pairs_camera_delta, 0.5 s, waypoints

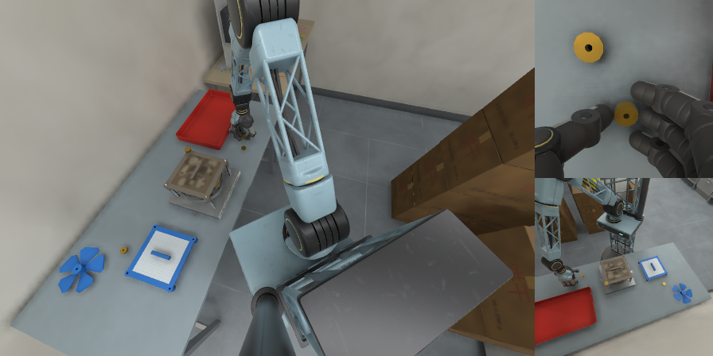R -134 -245 1033, -5 47 88, -89 -42 17, 27, tips 0 -24 175, 30 15 176, 0 27 179, -30 18 177. Camera 804, 0 -49 -87

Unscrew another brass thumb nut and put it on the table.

position x=+0 y=+0 z=-1 grip=+26 thumb thumb_x=+0 thumb_y=-17 thumb_z=+0 index index_x=+0 index_y=+19 index_z=+1 middle middle_x=+0 middle_y=+8 middle_z=-1 ring ring_x=+0 ring_y=+16 ring_z=+1
